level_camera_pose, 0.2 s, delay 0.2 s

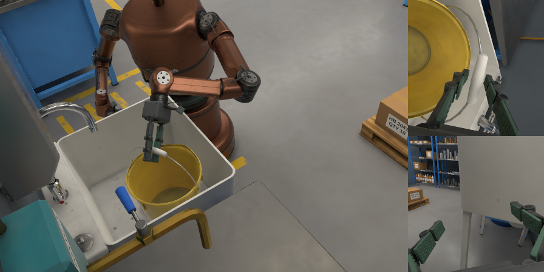R -469 1325 1348, 75 7 -65, -59 -35 -73, 138. L -290 990 885, -18 60 -78, -32 -79 -53, 41. Camera 1918, -8 72 69, 99 11 0
R383831587575507435441465427138 L428748471482560422468421447041

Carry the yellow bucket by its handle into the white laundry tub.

L431735483482560422468421447058
